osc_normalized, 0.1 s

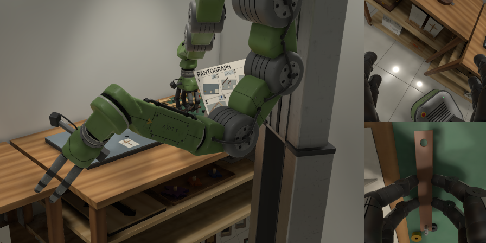R 12 -725 54, 0 0 -100, 48 -88 0, 14, tips 18 -15 145, 18 15 145, -18 15 145, -18 -15 145. L 521 192 292, 41 -55 -73, -52 -80 31, 126, tips 18 74 147, 18 -74 147, -18 -74 147, -18 74 147. Base. Camera 507 1206 809, -22 -90 -38, -97 23 2

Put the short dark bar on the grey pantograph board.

[0.029, 0.014, 0.088, -0.001, 0.000, 0.020, 1.00, 0.000, 0.000, 0.000, 0.000, 0.000, 0.000, 0.000, 0.000, 0.000, 0.000, 0.000, 0.000, 0.000, 0.000, 0.000, 0.000, 0.000, 0.000, -1.00, 0.000, 0.000, 0.000, 0.000, 0.000, 0.000, 0.000, 0.000, 0.000, 0.000, 0.000, 0.000, 0.000, 0.000, 0.000]
